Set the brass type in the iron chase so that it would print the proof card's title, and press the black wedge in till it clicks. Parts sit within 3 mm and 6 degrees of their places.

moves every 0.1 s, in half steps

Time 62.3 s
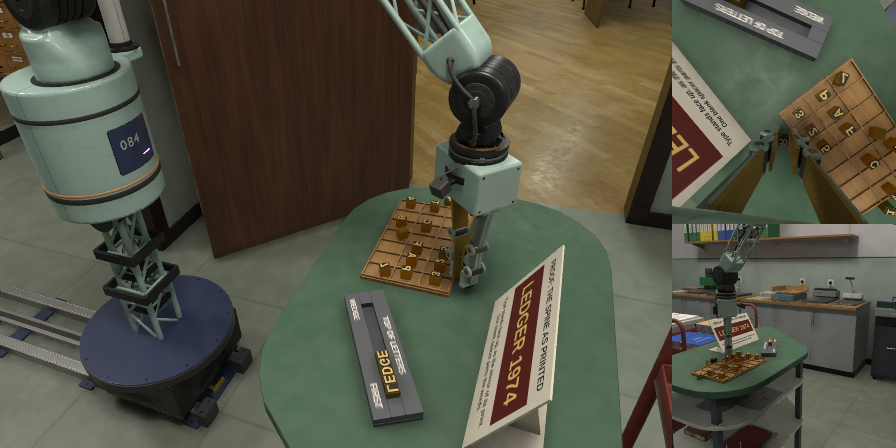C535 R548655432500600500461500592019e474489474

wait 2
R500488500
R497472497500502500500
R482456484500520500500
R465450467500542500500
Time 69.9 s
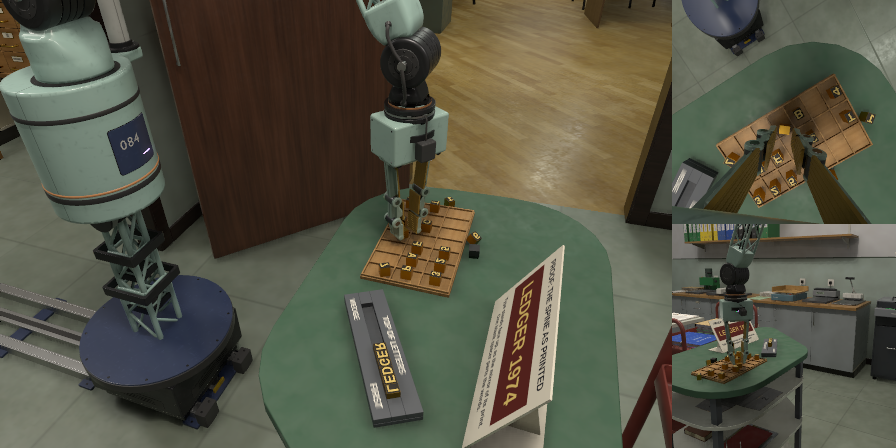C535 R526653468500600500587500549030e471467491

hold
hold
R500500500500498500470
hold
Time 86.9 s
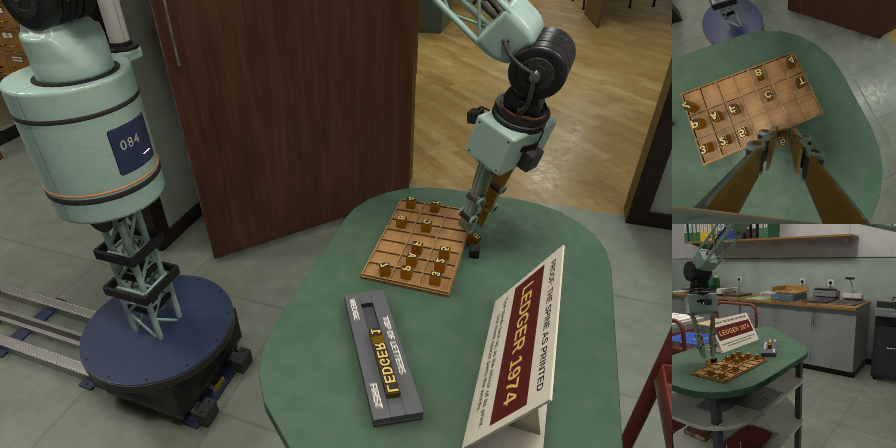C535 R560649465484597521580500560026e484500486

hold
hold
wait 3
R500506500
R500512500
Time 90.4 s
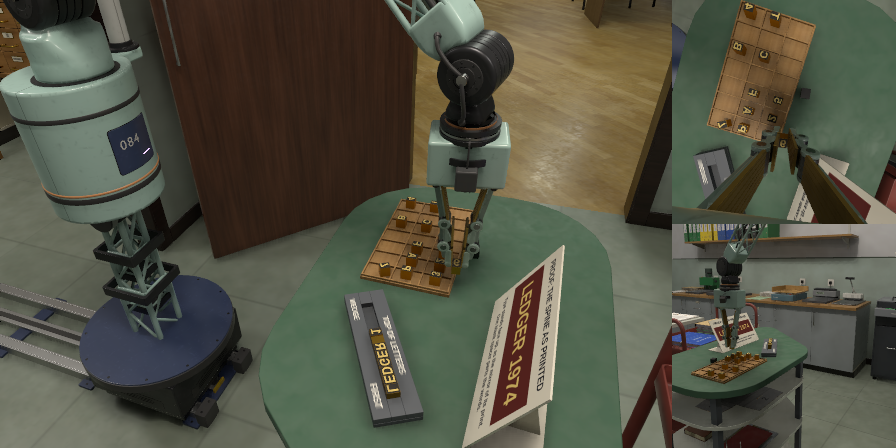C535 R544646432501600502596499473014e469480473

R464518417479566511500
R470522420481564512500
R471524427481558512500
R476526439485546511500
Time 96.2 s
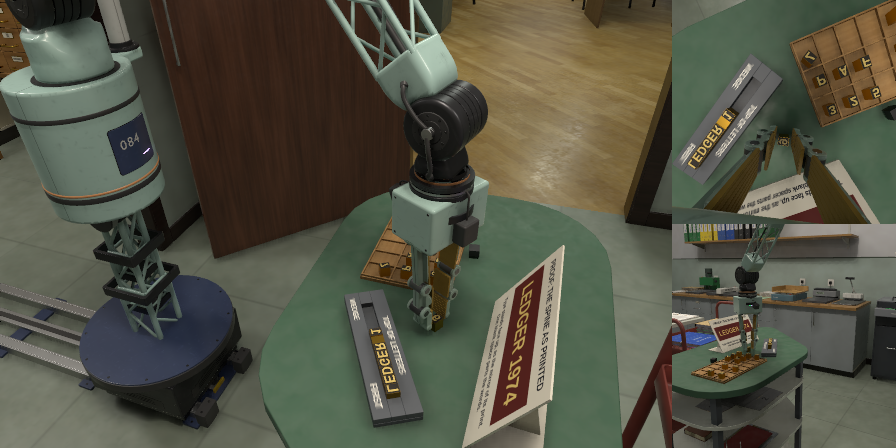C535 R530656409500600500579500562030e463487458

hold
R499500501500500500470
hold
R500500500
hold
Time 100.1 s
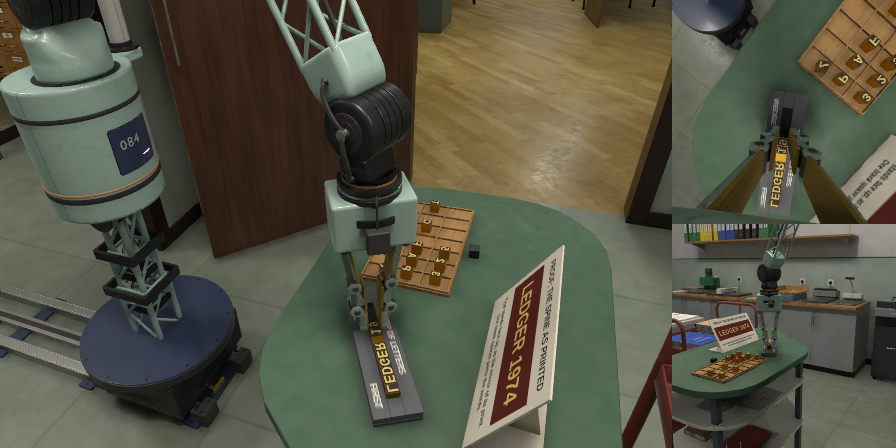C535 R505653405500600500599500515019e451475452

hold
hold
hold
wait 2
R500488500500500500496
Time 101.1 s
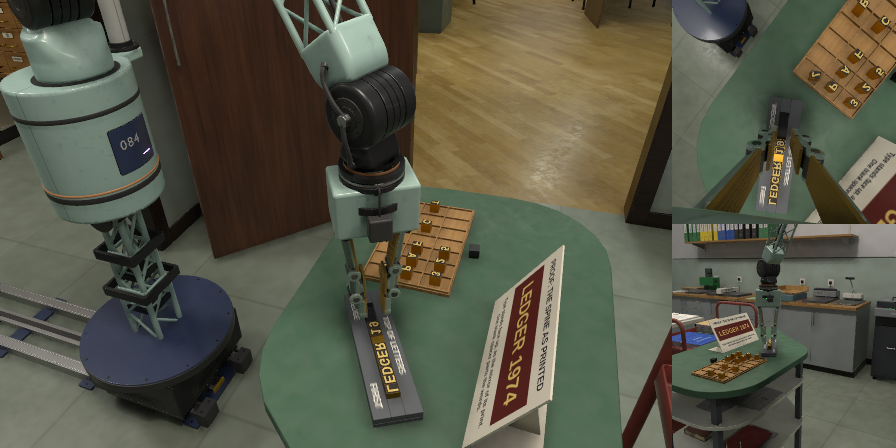C535 R505648408500600504599500515026e450471453

R521478588547502507500
R526494600553502507500
R524502599556500507500
R521512588550500504500
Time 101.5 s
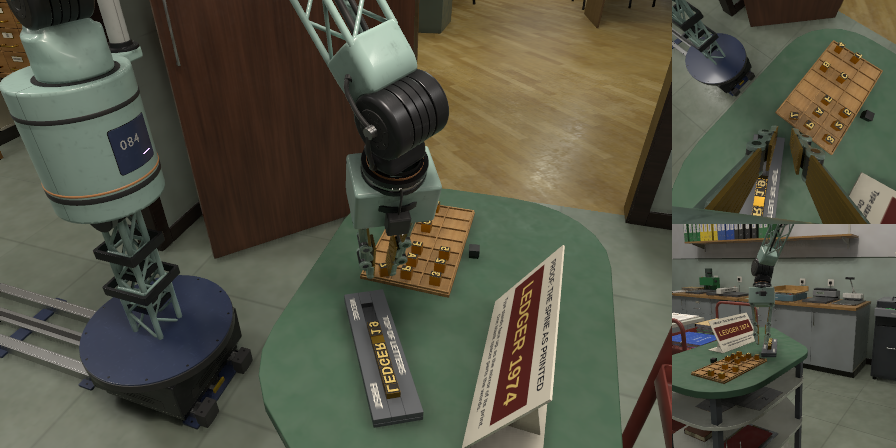C535 R510644429494593537599501514026e454481451

R516518570543502503500
R509516548530502502500
R506516524518502500500
R502512513
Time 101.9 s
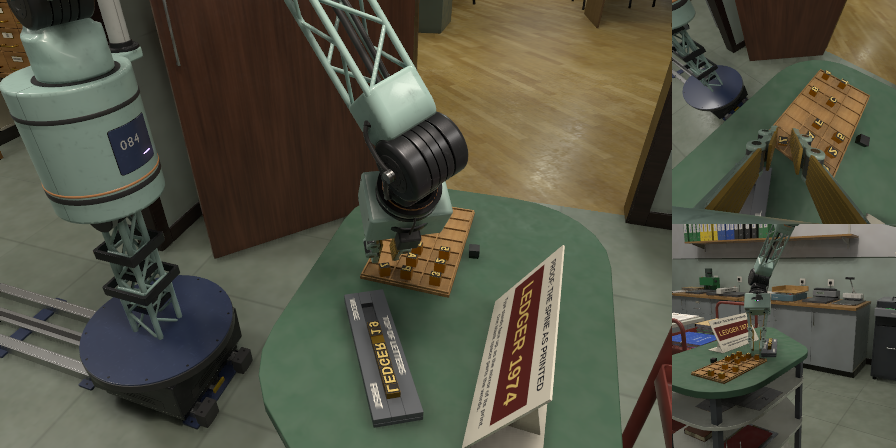C535 R513647439492584554599501514026e457493447

hold
hold
R500500500503500500500
hold
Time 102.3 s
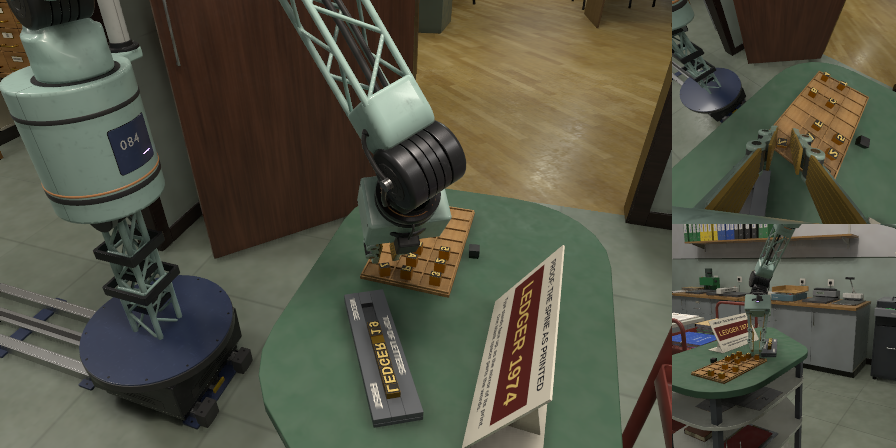C535 R513648440492582556599500513026e457494447

hold
hold
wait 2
R500504500
R500510500
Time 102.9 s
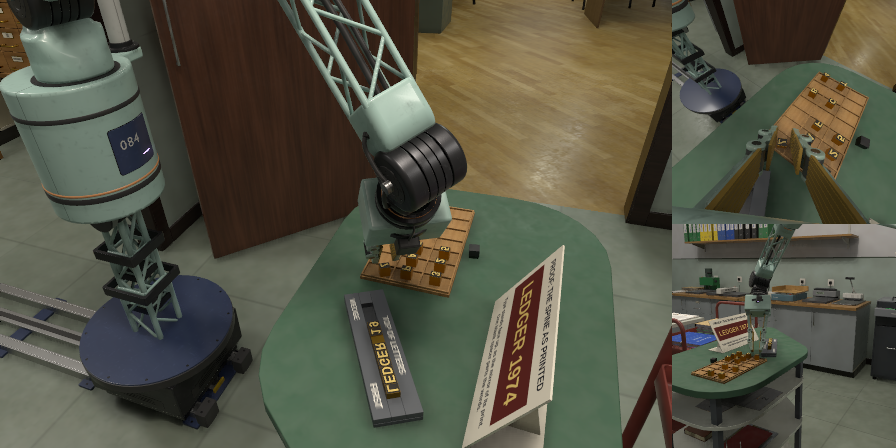C535 R513648440492582557599500513026e457495446

R500516500
R499520499
R499516499
R500512500
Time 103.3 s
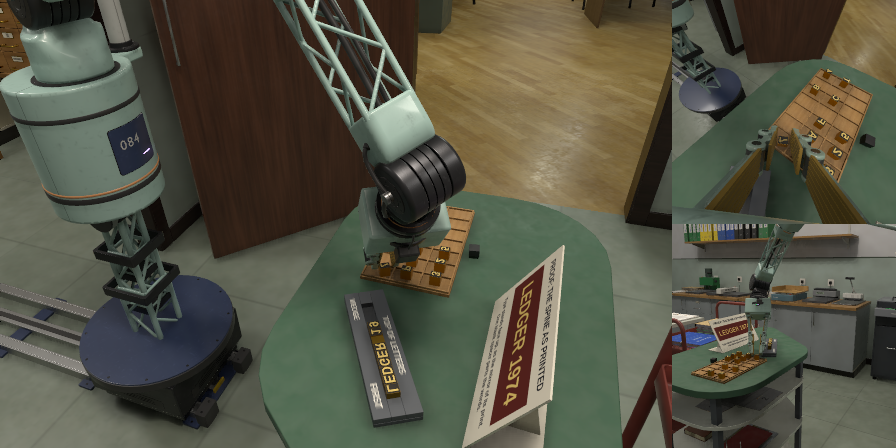C535 R513651440492582557599500514026e458498446

hold
hold
R499500501500500500474
hold
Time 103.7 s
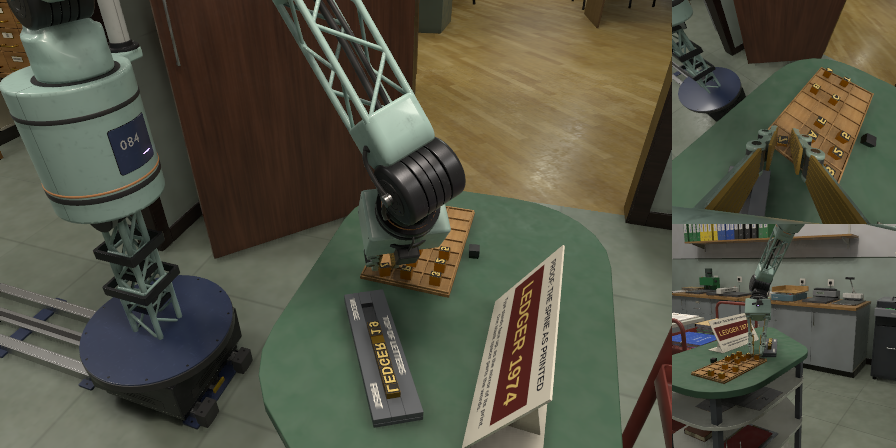C535 R513652440492582557599500514026e458498446

hold
hold
hold
hold
R500488500
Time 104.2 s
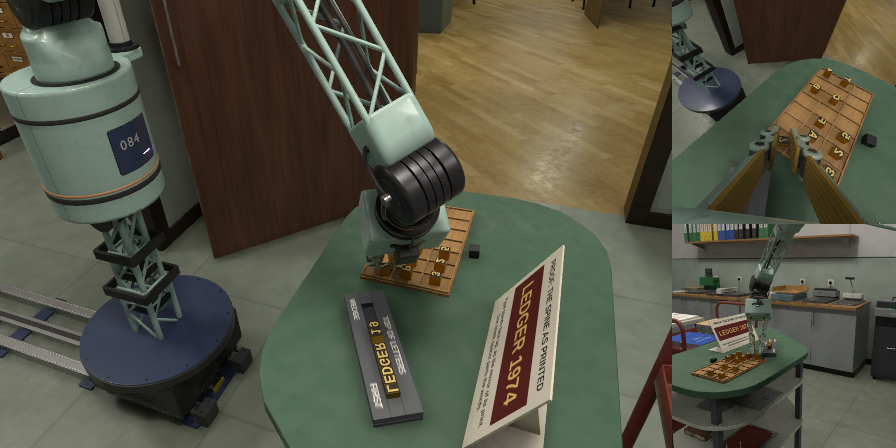C535 R513652440492582557599500513019e458498446

R500476497500496500500
R501466490499476499500
R502464480500452500500
R503472473500428503500
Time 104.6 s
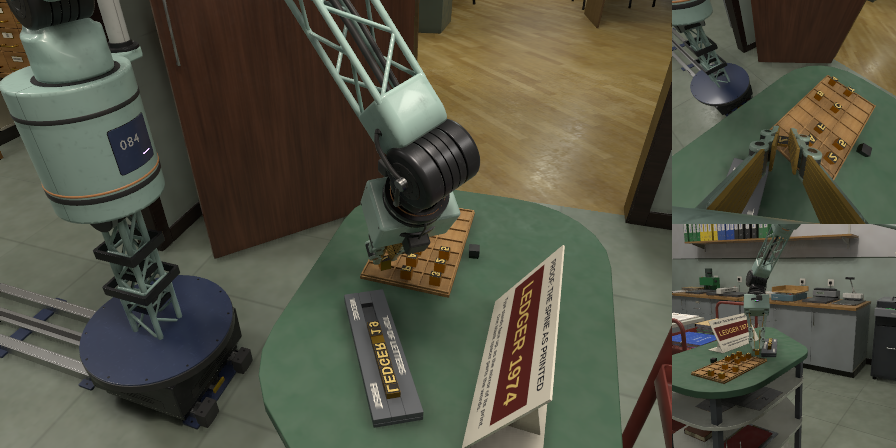C535 R513647438487582556597498524019e459497448

R504480469499410504500
R502490470499402504500
R500492470496402504500
R498494469495402503500
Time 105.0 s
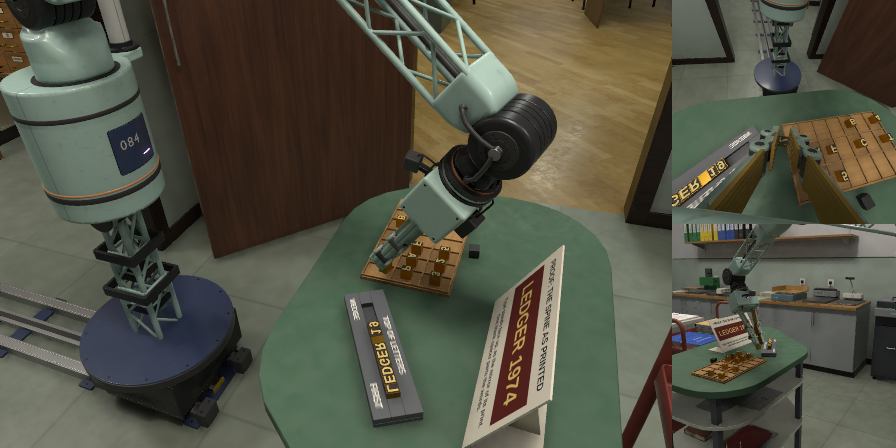C535 R513643431454582534557498582019e471508458

R497494470495400503500
R494496471494398500500
R494496471494400500500
R492494469494400500500
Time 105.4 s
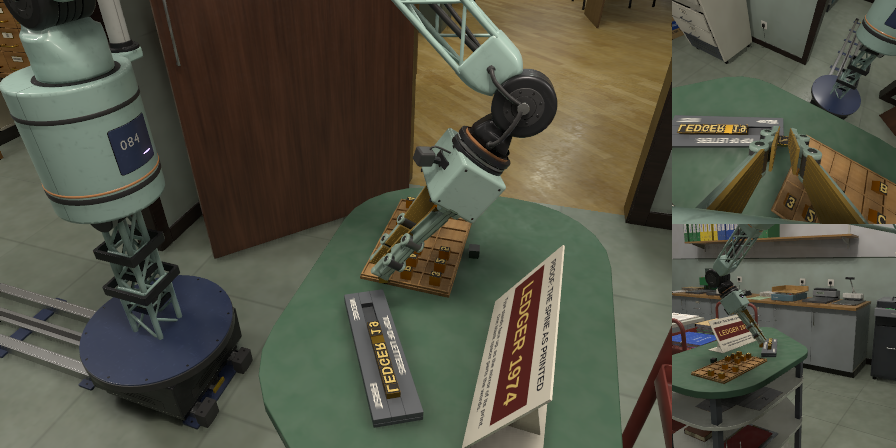C535 R511642424443582496490498600019e478500473

R492496469496400499500
R490496469496400499500
R488496471497404497500
R487498475500414497500
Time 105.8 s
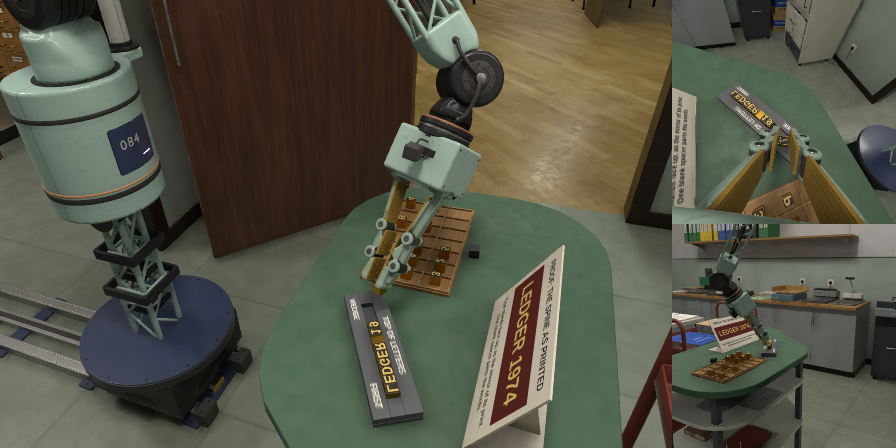C535 R509642418456582462434499575019e476481484

R487500478500428497500
R489502479501436499500
R490502481501444501500
R490502481501450501500
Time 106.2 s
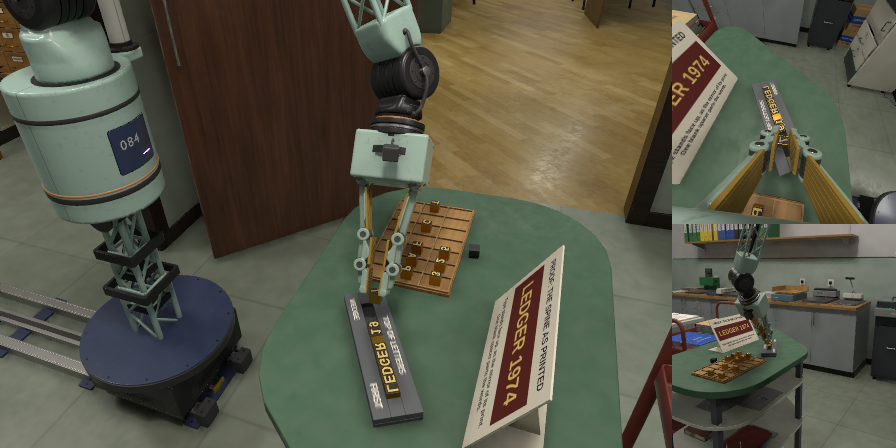C535 R507642413484582444404500527019e470469485

R492504482501454499500
R489506482501456499500
R489508485501460499500
R492508488501470499500
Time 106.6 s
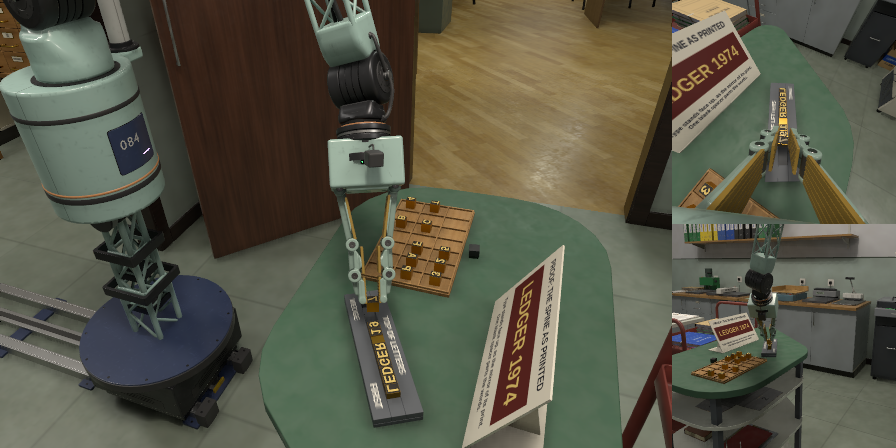C535 R505643409503582442400500495019e464465479

R497508492501482499500
R500504497500490500500
R500502497
hold
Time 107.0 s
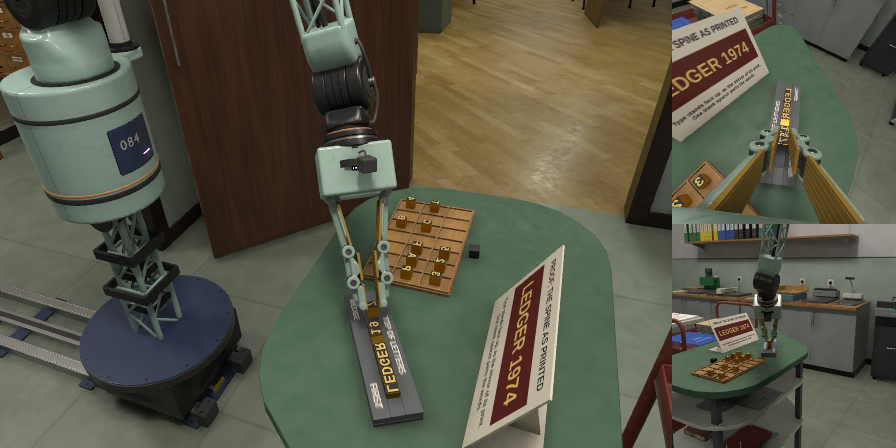C535 R504645408509582443401500485019e462465477

R500500500
hold
hold
hold
R500506500
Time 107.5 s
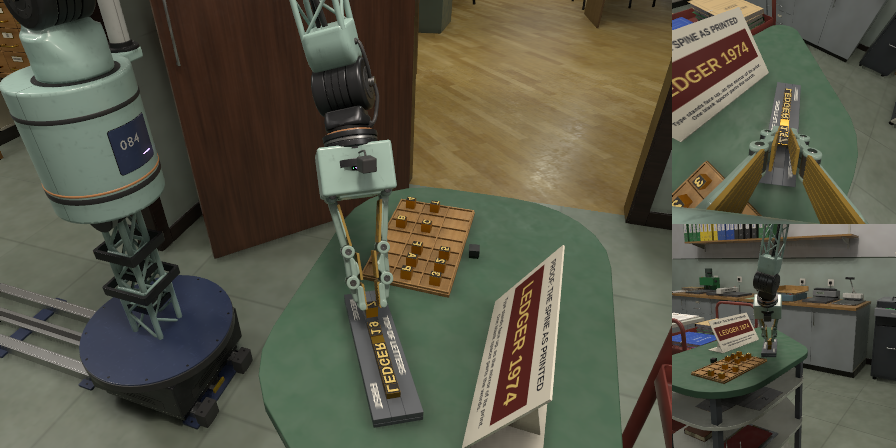C535 R504645408509582443401500485019e462465477

R500512500
R501520499
R501524499
R501522499
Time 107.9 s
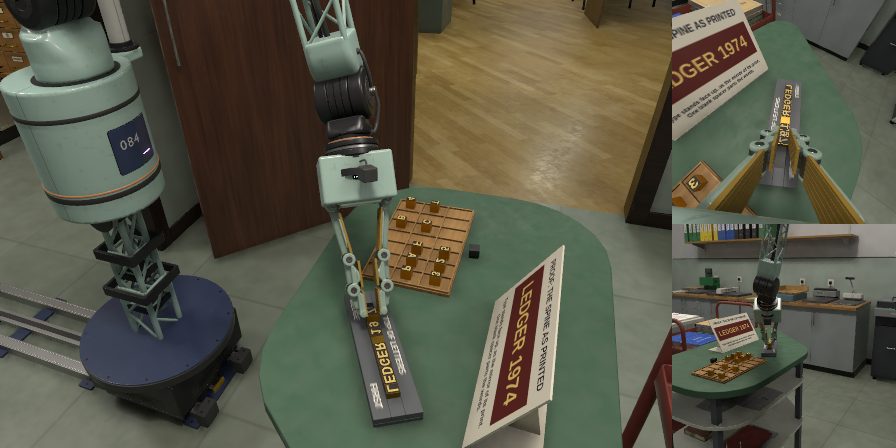C535 R504649408508582443401500486019e464468476

R500518497
R499512499
R500512497
hold
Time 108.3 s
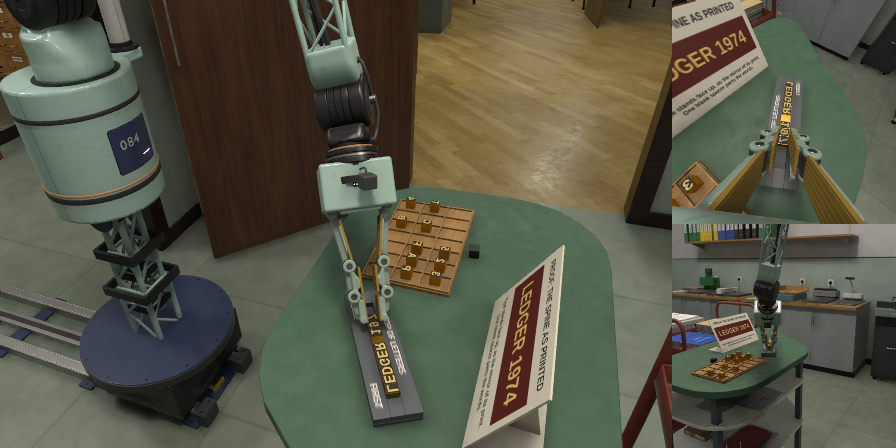C535 R504652407509582443401500486019e465471475

hold
hold
R499502499497500500511
hold
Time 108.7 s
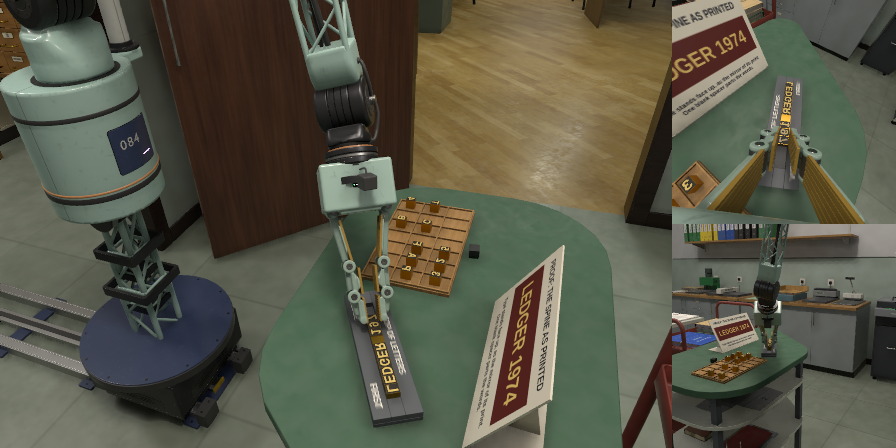C535 R504652407509581442401500485019e465471475

hold
hold
hold
R501500501
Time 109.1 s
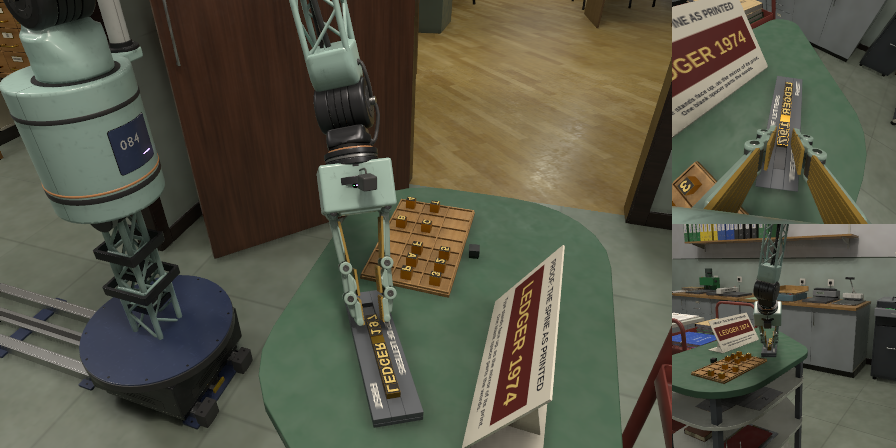C535 R504652407508581442401500486030e465471475

hold
hold
hold
R500486500
R502472504503500500500
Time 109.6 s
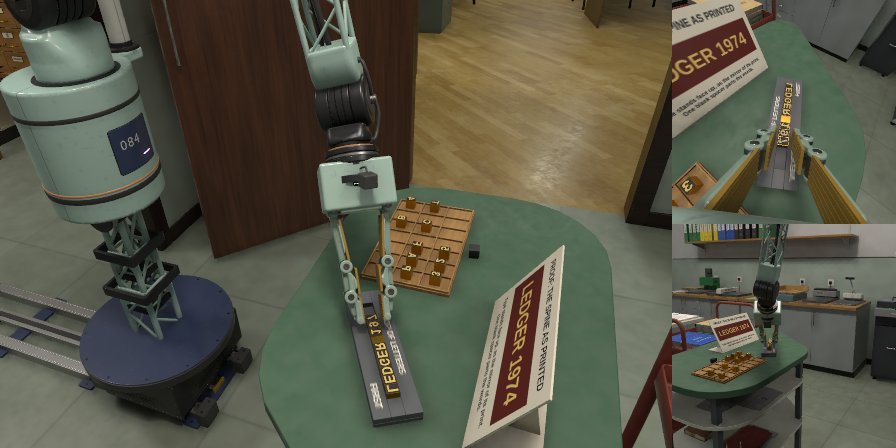C535 R505651407508581442401500486030e465471475

R509458526506504500500
R517456550510508501500
R524464575513512503500
R528474586516514503500
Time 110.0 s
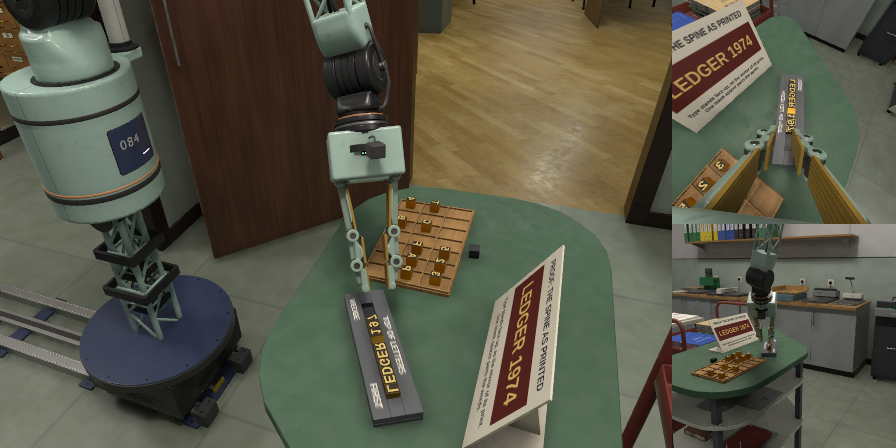C535 R508642419505585448400501492030e464462482

R531486594519516503500
R530490599521516503500
R532494603523516501500
R534498610524518500500
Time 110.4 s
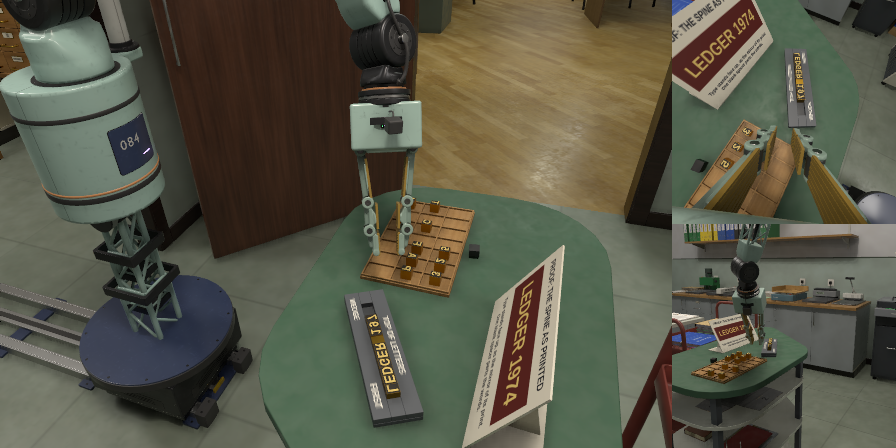C535 R515640440499591459400500503030e466458494

R535502617525518498500
R538506620525520498500
R537508624527520497500
R539512628530520497500
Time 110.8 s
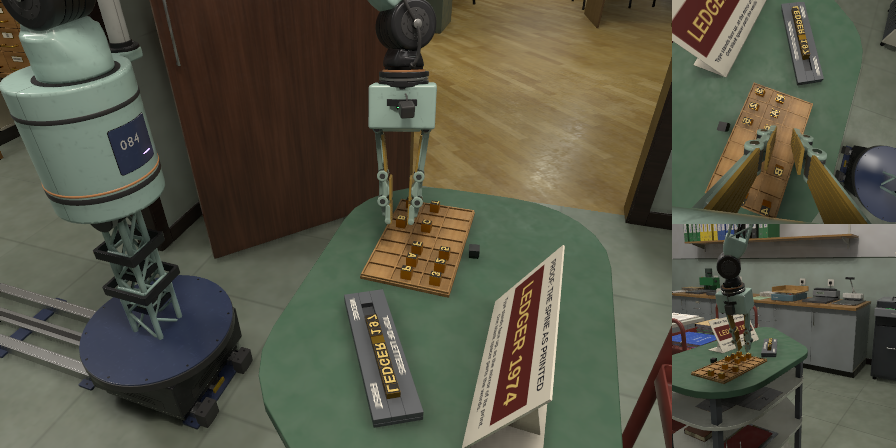C535 R523641465496596474402501518030e470457504

R537514627529520494500
R537518627529520494500
R534522621528518493500
R531524607525516493500
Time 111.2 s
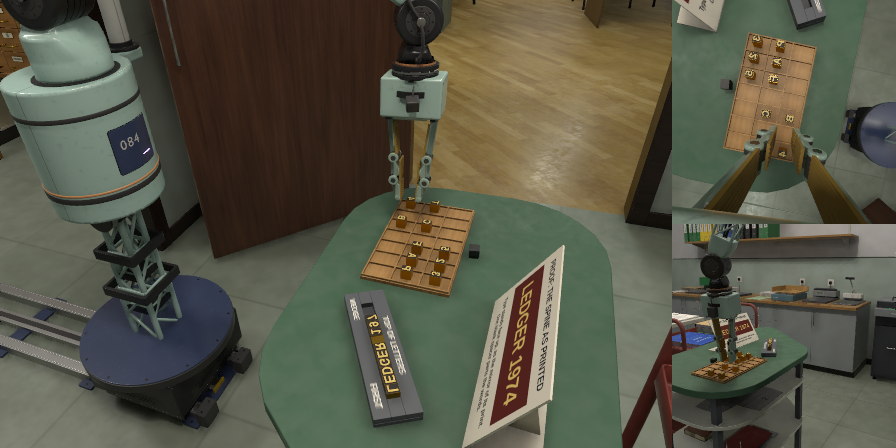C535 R530645491497600490405501532030e474459513

R524524585522514493500
R516522554517508496500
R507518528511504496500
R502512513
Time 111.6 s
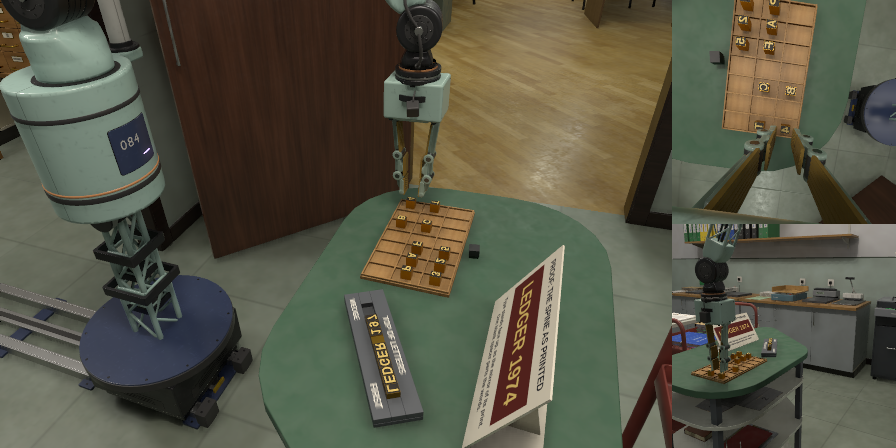C535 R533649501499600498407500537030e476462516

hold
R501502501504500498500
hold
hold
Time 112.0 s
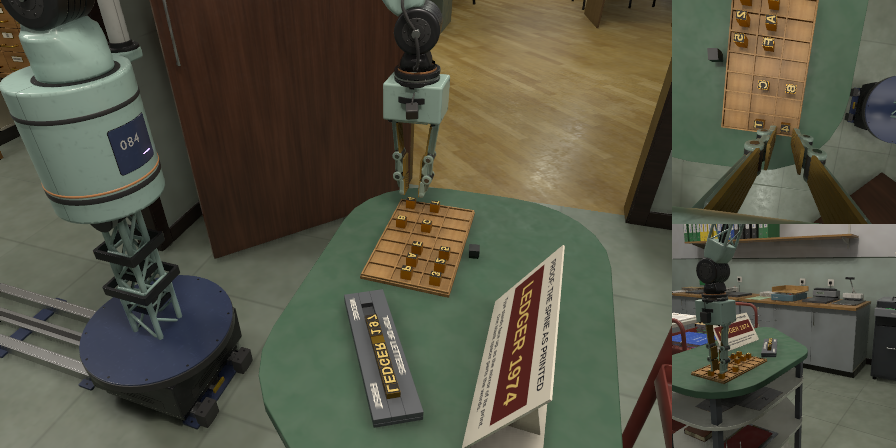C535 R534649501500600500407500537030e476462515

R500504500
R500510500
R500518500
R500520500
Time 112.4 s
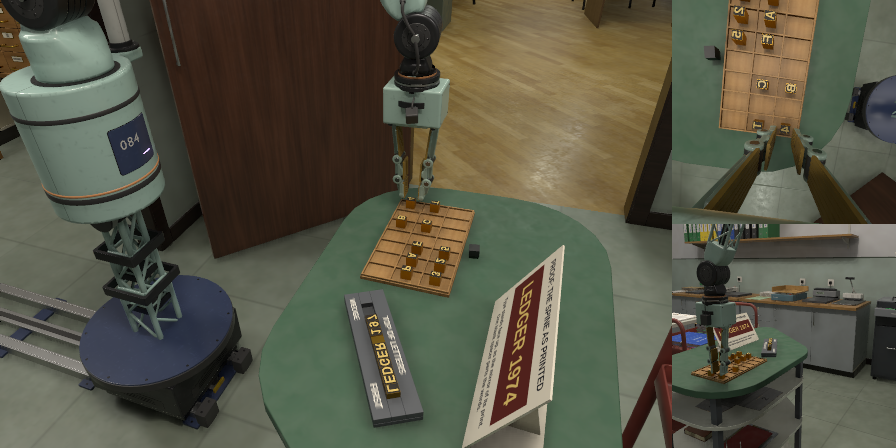C535 R533652501500600500407500537030e477464515

R500518500
R500512500
hold
hold
R500500500500500500470
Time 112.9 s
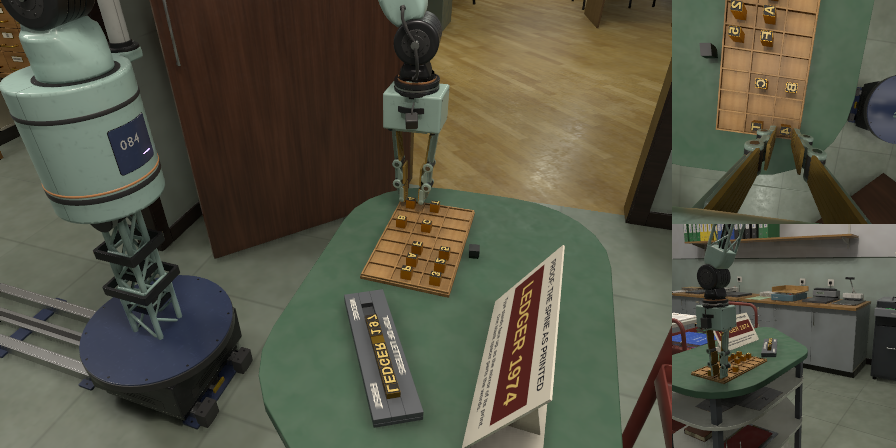C535 R533654501500600500407500537030e478466515

hold
hold
hold
hold
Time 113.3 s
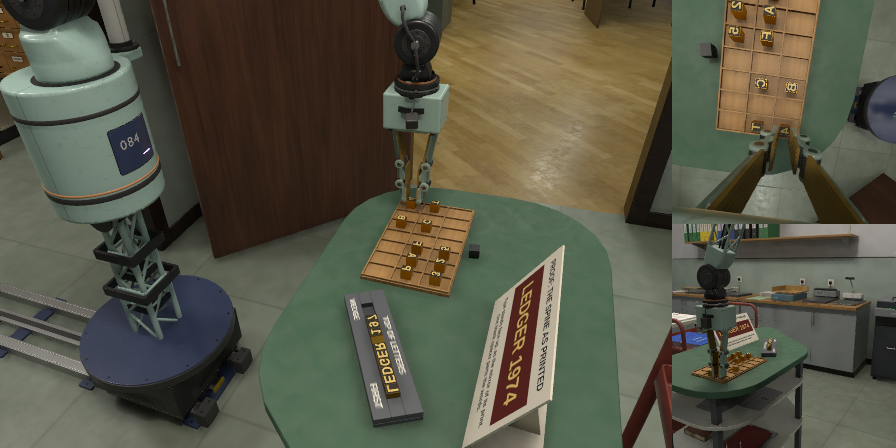C535 R534654501500600500407500537019e478466515

hold
hold
hold
R500488500
R499476499
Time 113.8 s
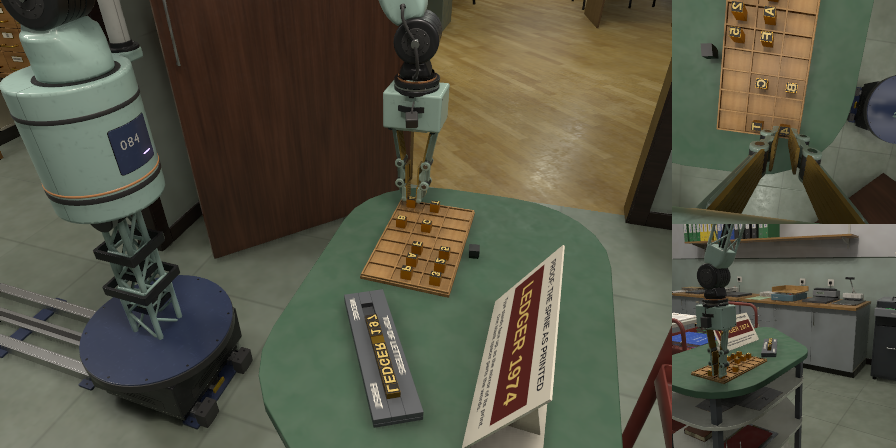C535 R534653501500600500407500537019e478465515

R493460481500496500500
R486452456500492500500
R474454424501488501500
R467466401501484501500
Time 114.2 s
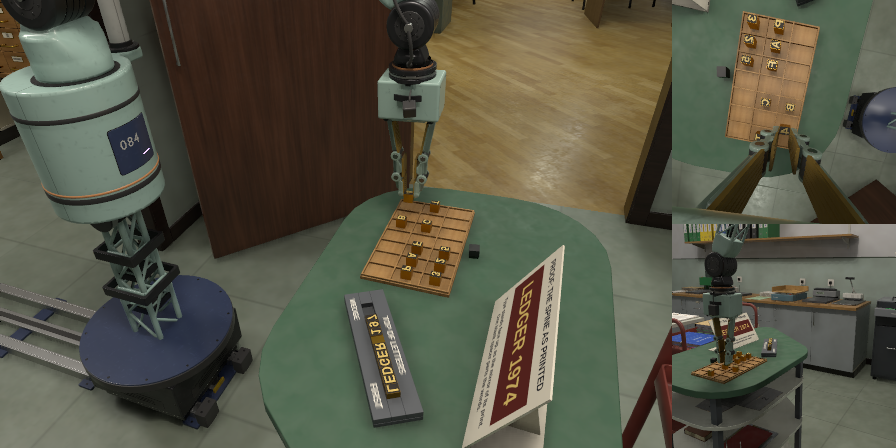C535 R530643490501600500405501530019e472458509

R462478389500482503500
R460486385499480501500
R462490383497480500500
R462494383497480500500
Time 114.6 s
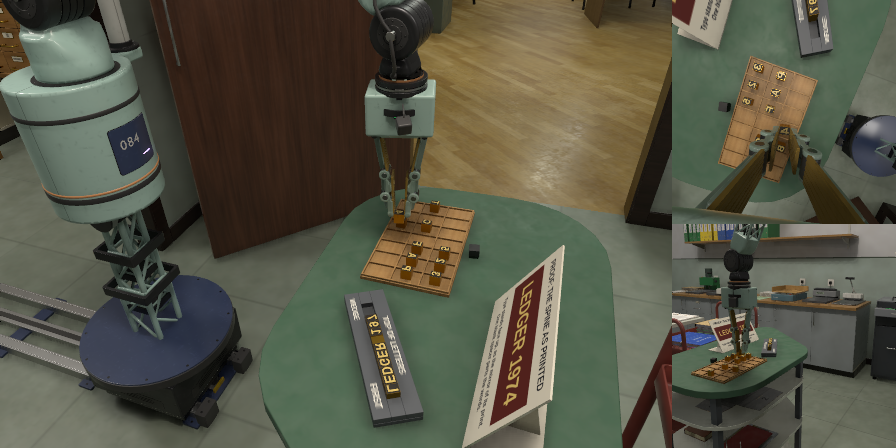C535 R521640465501600501401501516019e465456493

R460496385496482502500
R460500385496482502500
R460502385497480500500
R460506385497480500500
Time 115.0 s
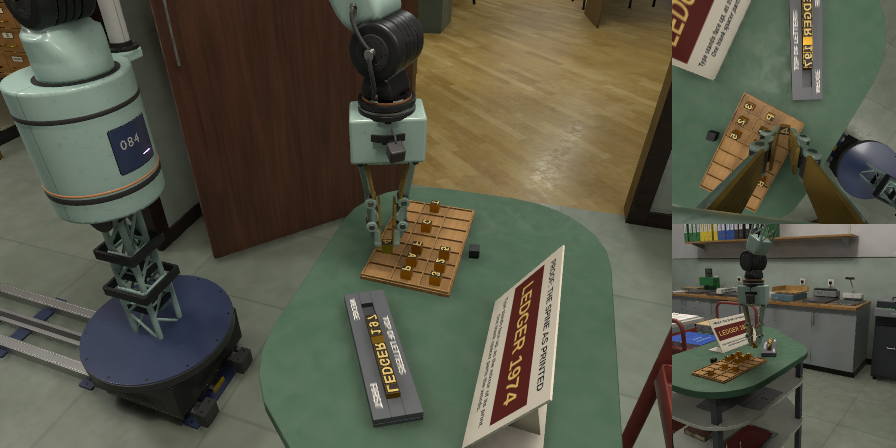C535 R514640444500600501400500503019e457458477

R462510386497482500500
R464512390497482500500
R469516403497484500500
R473518422497488500500
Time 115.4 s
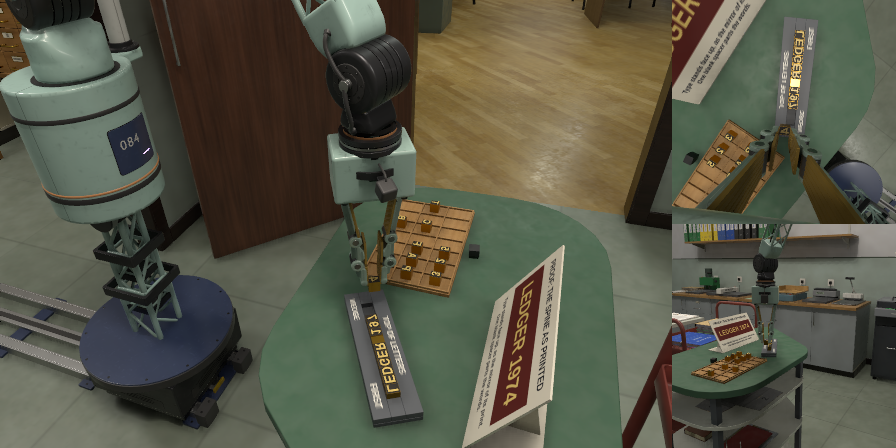C535 R506643421500600502401500490019e451463462

R483520450494492500500
R493516475494496500500
R499508492
hold
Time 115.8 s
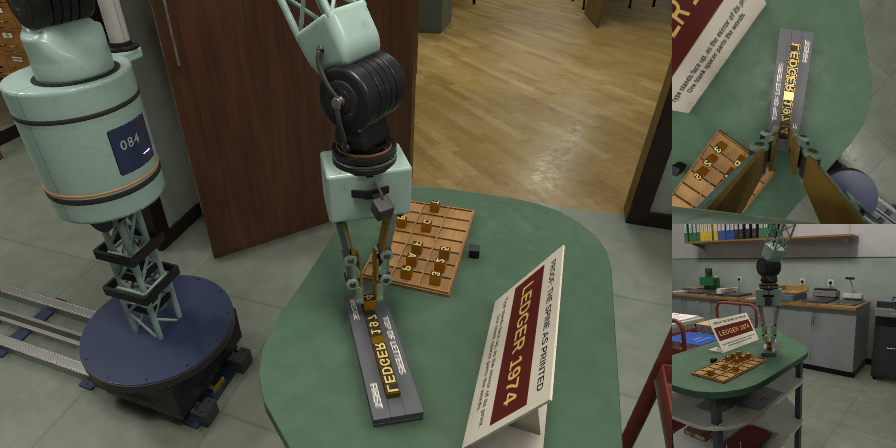C535 R503646413500600500401500486019e450466458

R500500500
R500500500
hold
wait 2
R500506500500498500500
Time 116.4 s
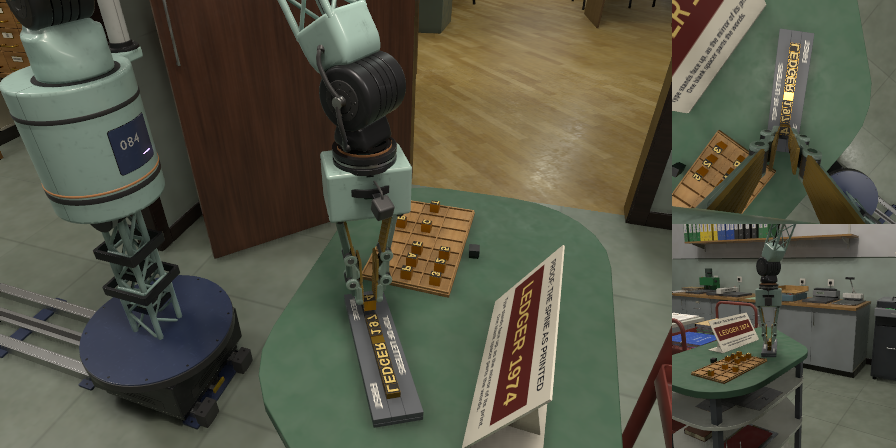C535 R503646413500600500401500486019e450466458

R501514501
R501522501
R500524500
R499522499
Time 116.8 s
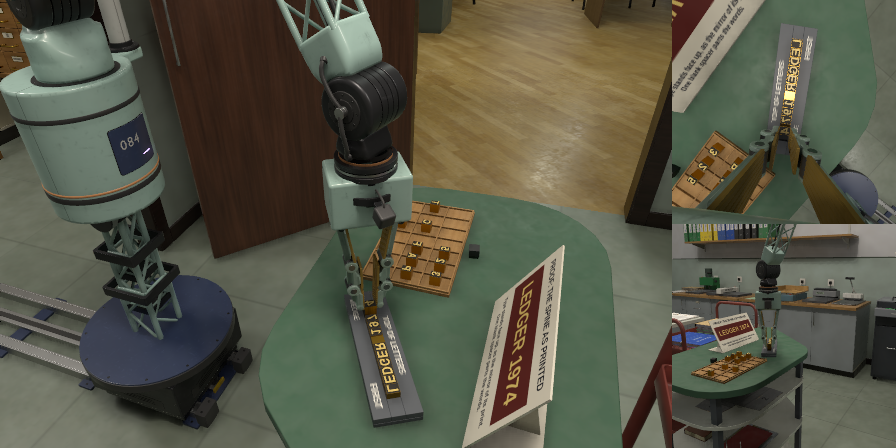C535 R504650413500600500401500485019e451469457

R500518497
R500514497
R500512497
R500506500
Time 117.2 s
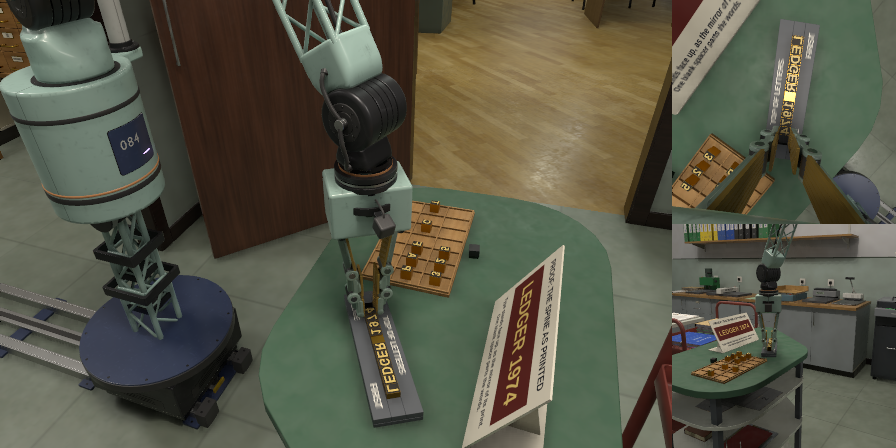C535 R504653413500600500401500485019e452472456

hold
hold
R500502500500500500511
hold
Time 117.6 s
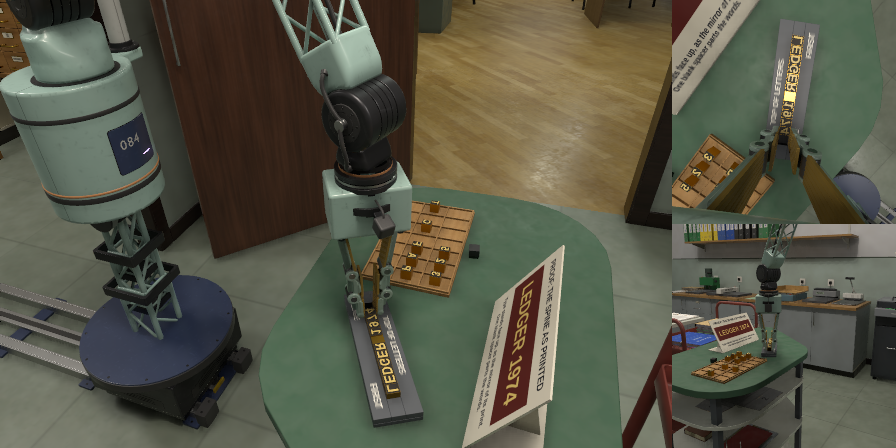C535 R504653413500600500401500485019e452472456

hold
hold
hold
hold
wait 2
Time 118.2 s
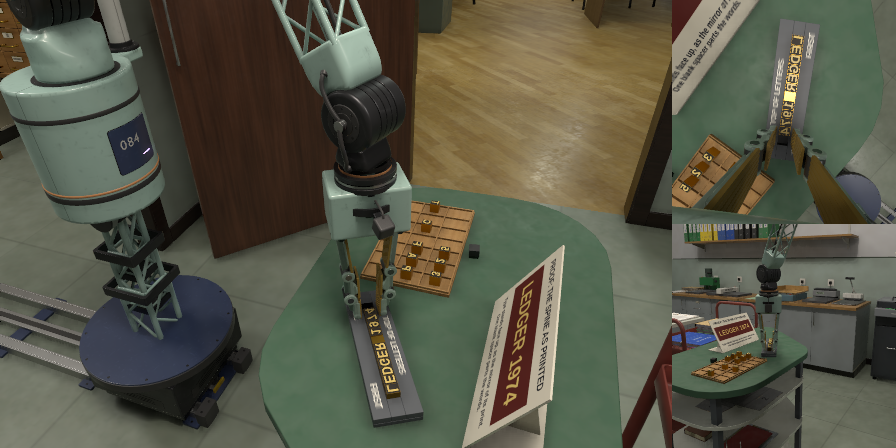C535 R504654413500600500401500485030e452472456

R500488500
R503474503
R519458514500504500500
R540452530500508500500
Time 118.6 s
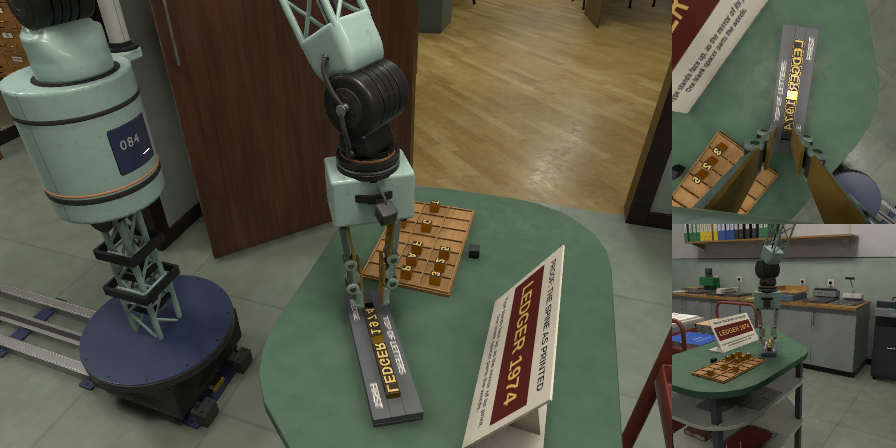C535 R506647415501600500401501487030e452468458

R568460553501514501500
R586474568501518501500
R600492578501518501500
R600500580500518500500
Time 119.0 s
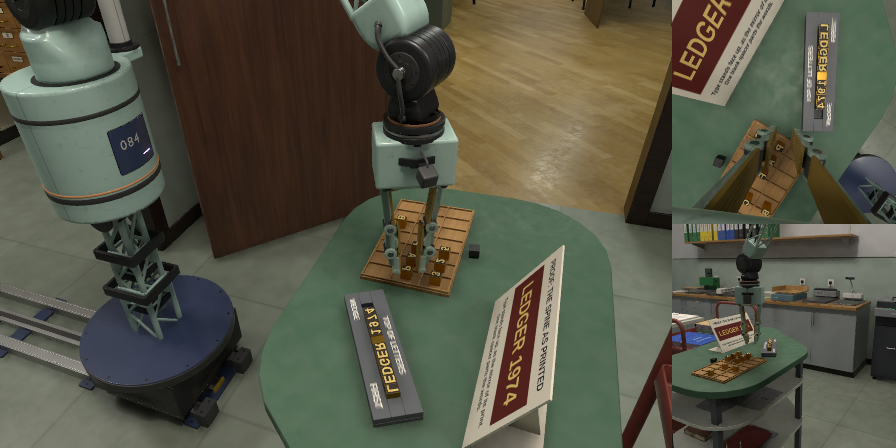C535 R522642427500600500400500498030e459467469

R601506579500518500500
R601512579500518497500
R600518578500518497500
R595522576501518496500
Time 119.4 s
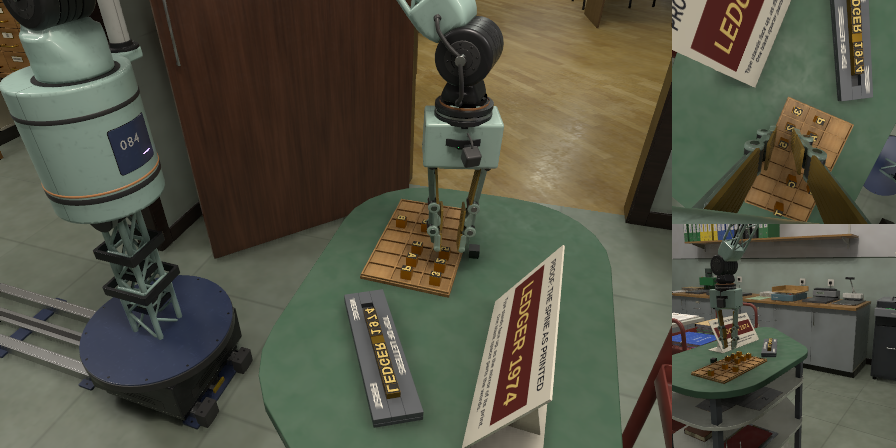C535 R543645444498600499401499512030e471475482

R585526567501516496500
R568528553501514496500
R543526533
R522520517501504496500
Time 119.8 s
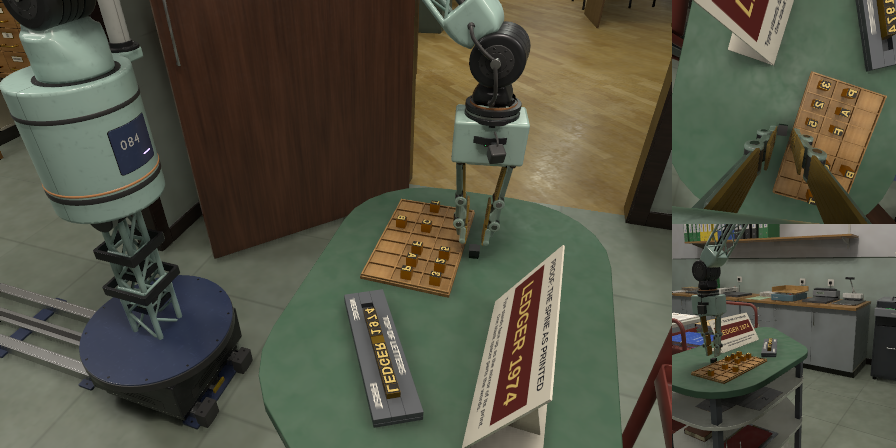C535 R558650456498600500402499522030e480485489

R507510504
R503506500
hold
hold
